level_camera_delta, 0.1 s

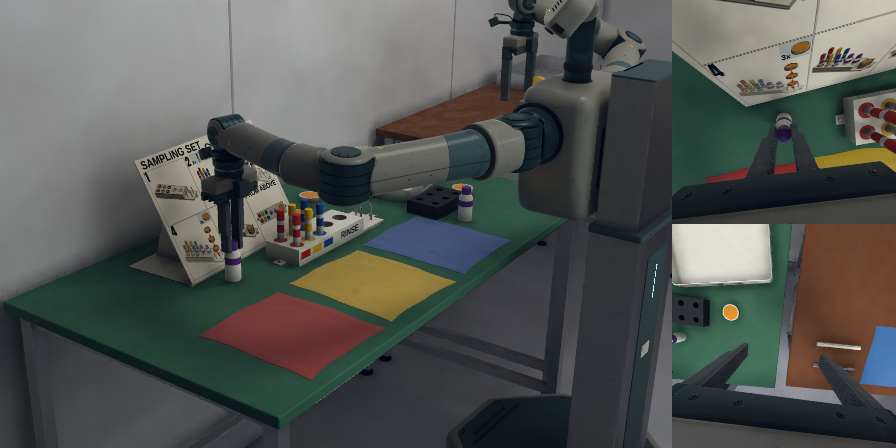R 524 640 2681, 0 100 0, 62 0 79, 128. L -225 813 1944, 0 100 0, 62 0 79, 24. Base. Camera 899, 0 36 93, 100 -1 0

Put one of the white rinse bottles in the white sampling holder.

R500500500500500500500 L500479500500500500494
